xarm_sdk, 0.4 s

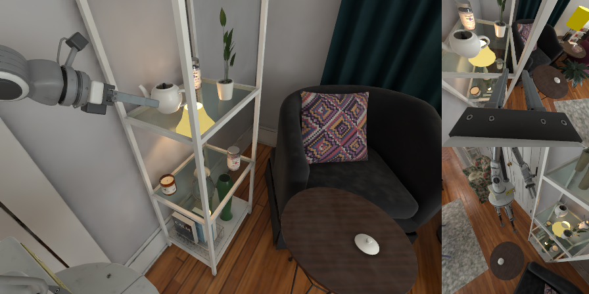R 415 180 1092, 84 -20 -50, -15 -98 13, 30. Camera 113 -212 1304, 67 43 -61, 52 -85 -4
arm.set_servo_cartesian([415.2, 180.4, 1092.3, 165.3, -58.7, 3.9])
arm.set_gripper_position(315)

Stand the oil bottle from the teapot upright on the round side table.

arm.set_servo_cartesian([470.8, 224.2, 1086.4, 177.2, -53.7, 6.3])
